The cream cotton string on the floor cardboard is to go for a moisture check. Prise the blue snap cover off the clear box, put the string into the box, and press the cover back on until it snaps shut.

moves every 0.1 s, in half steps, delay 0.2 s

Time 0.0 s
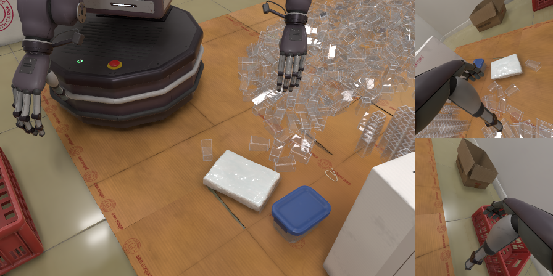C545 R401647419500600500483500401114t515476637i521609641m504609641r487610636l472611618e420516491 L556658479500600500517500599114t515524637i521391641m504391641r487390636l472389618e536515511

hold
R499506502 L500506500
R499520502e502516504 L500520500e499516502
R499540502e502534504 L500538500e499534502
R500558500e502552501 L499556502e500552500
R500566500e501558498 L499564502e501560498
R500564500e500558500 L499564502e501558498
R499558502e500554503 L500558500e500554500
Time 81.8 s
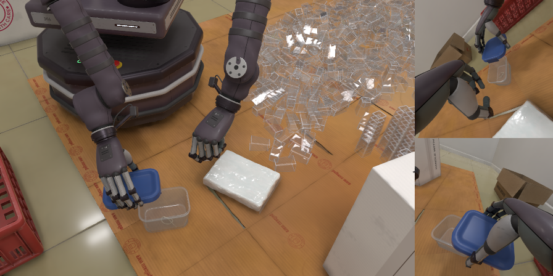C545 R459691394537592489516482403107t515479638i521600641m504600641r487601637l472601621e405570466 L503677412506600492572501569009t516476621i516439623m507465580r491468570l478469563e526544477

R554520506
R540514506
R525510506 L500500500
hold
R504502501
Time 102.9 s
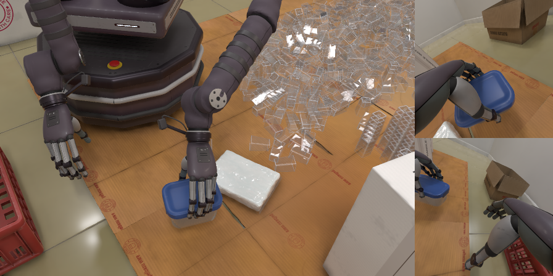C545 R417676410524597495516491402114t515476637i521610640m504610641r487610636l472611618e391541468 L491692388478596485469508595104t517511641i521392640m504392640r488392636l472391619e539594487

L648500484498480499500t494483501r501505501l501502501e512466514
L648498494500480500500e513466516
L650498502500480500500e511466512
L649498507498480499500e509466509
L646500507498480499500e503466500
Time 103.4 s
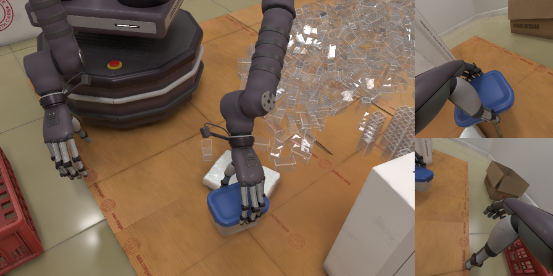C545 R417676410524597495516491402114t515476637i521610640m504610641r487610636l472611618e391541468 L521692385480596482456508590105t515511641i521392640m504391640r488391636l472391619e541588489

L634500508498482499500e499470492
L622500507500484500500e493470483
L609510505498486499500e495498494
L599526501498488499500e503550517
L580544500498490499500
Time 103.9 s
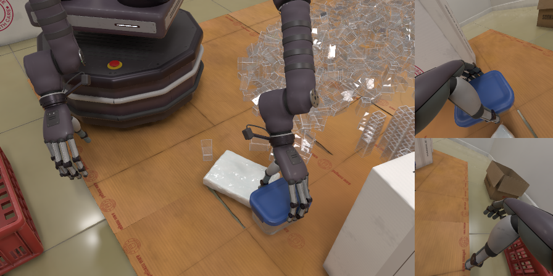C545 R417676410524597495516491402114t515476637i521610640m504610641r487610636l472611618e391541468 L547693387482596480446508584105t515511641i521392640m504391640r488391636l472391619e541582488

L558558501t496484501i499518502m501512500r500504501
L538556502
L520548502
L512534501
L507522500
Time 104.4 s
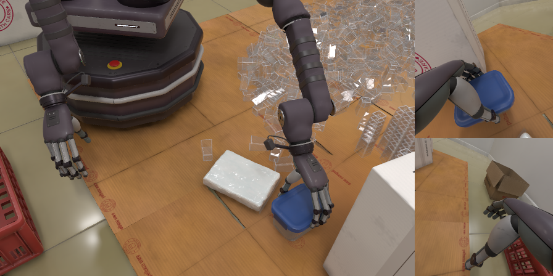C545 R417676410524597495516491402114t515476637i521610640m504610641r487610636l472611618e391541468 L559704387483596479442508581105t515511641i521392640m504391640r487391636l472391619e541601493

hold
L500506500
hold
L499504502
hold
hold
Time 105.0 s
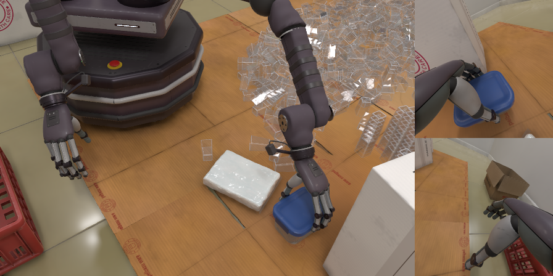C545 R417676410524597495516491402114t515476637i521610640m504610641r487610636l472611618e391541468 L560705387484596479442508581105t516512641i521392640m504392640r487391636l472391619e539605494

hold
hold
hold
hold
Lt496485501l500503502
hold
hold
Lt497485501i500519502l500504502
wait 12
Lt495488501i500517502m500511500r501503500
Lt498494501i500507502m500505501r501501500l500502501
Lt500501500i500499500m500499500r500500501l500499500
Lt500502500i500497500m500498500r499500500l500498499
Lt500503500i500497500r500501500l500497498
Lt500502500l500499499
Lr500501500l500499499
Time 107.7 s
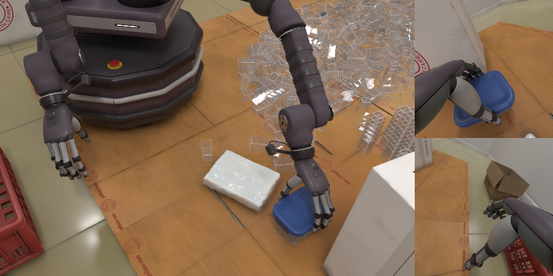C545 R417676410524597495516491402114t515476637i521610640m504610641r487610636l472611618e391541468 L560706387484596478442508581113t516517640i521388640m504390640r487390636l472390619e539605494

hold
Lt500499500l500496498
hold
Lt500499499l500496498
Ll500499499
Lt499500500l500501500
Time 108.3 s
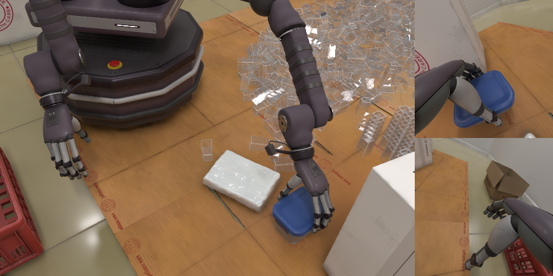C545 R417676410524597495516491402114t515476637i521610640m504610641r487610636l472611618e391541468 L559706387484596478442509581112t517517640i521388640m504390640r487391636l472388617e539605494

Lt500499501
Lt500499501
Ll500496498
Lt500500499l499495497
hold
